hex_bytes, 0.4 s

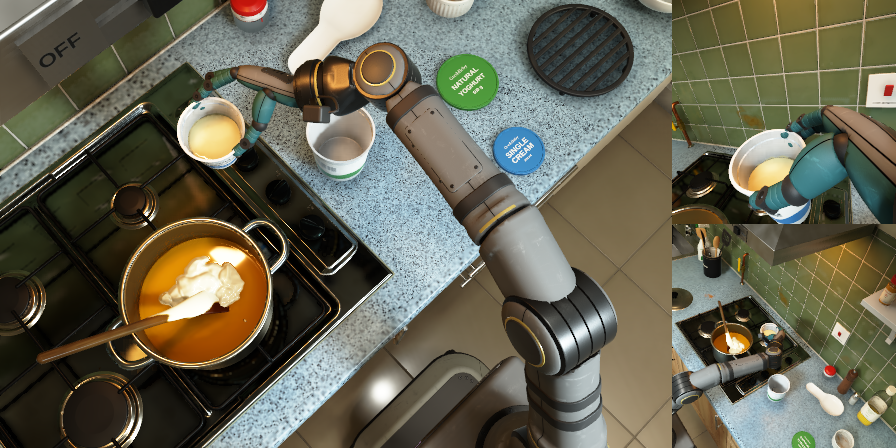R -143 744 366, -67 57 -48, -65 -12 75, 65, tips 12 2 105, 18 80 106, 3 79 105. Camera 1018, 0 95 31, 100 0 0

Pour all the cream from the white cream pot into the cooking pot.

A675F9B169817A25955EE800800800800800800800800800
